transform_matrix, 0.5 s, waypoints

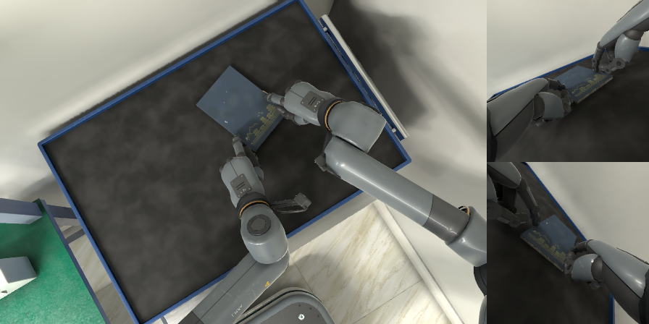R 676 -330 976, 11 -6 -99, 94 34 9, 0, tips 35 77 94, 29 110 121, 6 40 65, -13 38 60. L 628 -186 962, 21 -28 -94, -98 -11 -19, 0, tips 35 -78 94, 30 -111 120, 6 -40 65, -13 -38 59. Camera 508 -100 1926, 14 -8 -99, -52 -85 0
right matrix: -0.330 0.937 0.115 0.676 0.939 0.338 -0.058 -0.330 -0.093 0.089 -0.992 0.976; gripper: 0.000; thumb: 0.035 0.077 0.094; index: 0.029 0.110 0.121; middle: 0.006 0.040 0.065; ring: -0.013 0.038 0.060
left matrix: 0.049 -0.977 0.209 0.628 -0.953 -0.108 -0.284 -0.186 0.300 -0.185 -0.936 0.962; gripper: 0.000; thumb: 0.035 -0.078 0.094; index: 0.030 -0.111 0.120; middle: 0.006 -0.040 0.065; ring: -0.013 -0.038 0.059

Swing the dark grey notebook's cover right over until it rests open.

right matrix: -0.330 0.935 0.126 0.686 0.935 0.343 -0.094 -0.345 -0.131 0.087 -0.988 0.968; thumb: 0.036 0.077 0.095; index: 0.030 0.108 0.121; ring: -0.013 0.037 0.060
left matrix: 0.055 -0.981 0.186 0.629 -0.957 -0.105 -0.271 -0.185 0.285 -0.163 -0.945 0.957; index: 0.029 -0.104 0.122
